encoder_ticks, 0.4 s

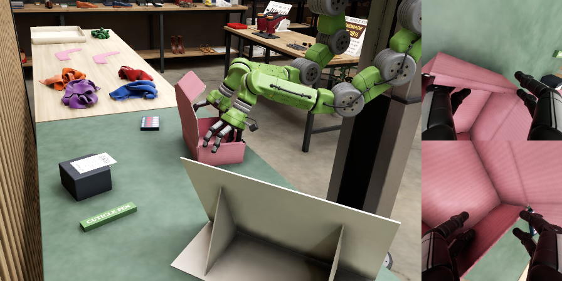R joints 0 -22 57 67 141 88 -166, 561 -257 59, 46 -23 -86, 64 -58 50, 89, tips 18 -48 147, 18 57 145, -18 48 146, -18 -40 147. L joints -32 15 19 69 134 94 22, 605 -47 57, 51 3 -86, 82 30 49, 75, tips 18 48 147, 18 -43 147, -18 -48 146, -18 57 145. Torso joints 731. Base. Camera 1179 935 637, -43 -79 -43, -88 47 4
2053,1794,2697,2816,3648,3054,160,89,18,-48,147,18,57,145,-18,48,146,-18,-40,147,1680,2219,2269,2833,3573,3118,2296,75,18,48,147,18,-43,147,-18,-48,146,-18,57,145,731,0,0,2048

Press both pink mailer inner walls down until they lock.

2064,1810,2687,2788,3653,3060,141,73,18,-48,147,18,36,148,-18,49,146,-18,-51,147,1687,2225,2258,2814,3581,3116,2278,85,18,49,147,18,-52,147,-18,-48,146,-18,37,148,730,0,0,2048
